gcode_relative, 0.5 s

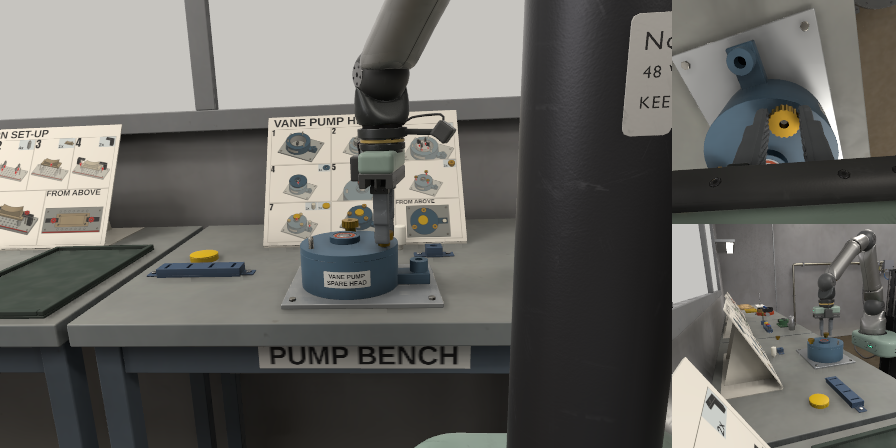R 463 215 97, 0 0 -100, -98 20 0, 26. Camera -237 225 272, 97 9 -22, 8 -100 -4

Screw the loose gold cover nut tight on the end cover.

G91 G1 X0.5 Y-0.2 Z-0.2 A-0.1 B0.0 C-37.6 S0.3
